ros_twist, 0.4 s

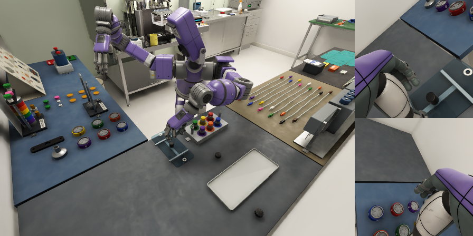R 402 -418 307, 0 0 -100, 100 0 0, 96, tips 15 -12 123, 21 106 124, 4 106 125, -13 107 122. L 630 -78 97, -1 0 -100, -53 85 0, 45, tips 15 -17 125, 24 -76 125, 6 -77 125, -10 -40 66. Base. Camera 1198 -40 672, -77 -4 -64, -7 100 1

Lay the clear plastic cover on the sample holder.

right_twist: {linear: {x: 0.000, y: 0.000, z: 0.000}, angular: {x: 0.00, y: 0.00, z: 0.00}}
right_gripper: {position: 0.096}
right_thumb: {thumb_x: 0.000, thumb_y: 0.000, thumb_z: 0.000}
right_index: {index_x: 0.000, index_y: 0.000, index_z: 0.000}
right_middle: {middle_x: 0.000, middle_y: 0.000, middle_z: 0.000}
right_ring: {ring_x: 0.000, ring_y: 0.000, ring_z: 0.000}
left_twist: {linear: {x: 0.015, y: -0.025, z: -0.017}, angular: {x: 0.00, y: -0.01, z: -0.10}}
left_gripper: {position: 0.045}
left_thumb: {thumb_x: 0.000, thumb_y: 0.000, thumb_z: 0.000}
left_index: {index_x: 0.000, index_y: 0.000, index_z: 0.000}
left_middle: {middle_x: 0.000, middle_y: 0.000, middle_z: 0.000}
left_ring: {ring_x: 0.000, ring_y: 0.000, ring_z: 0.000}
cmd_vel: {linear: {x: 0.000, y: 0.000}, angular: {z: 0.000}}
